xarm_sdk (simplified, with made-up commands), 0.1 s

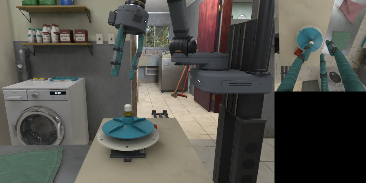R 488 331 272, 22 14 -97, 52 82 24, 55. Camera 435 942 350, 0 -98 -22, -100 0 -1
arm.set_servo_cartesian([487.9, 331.0, 272.2, 166.2, 6.0, 146.0])
arm.set_gripper_position(368)

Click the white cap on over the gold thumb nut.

finish()
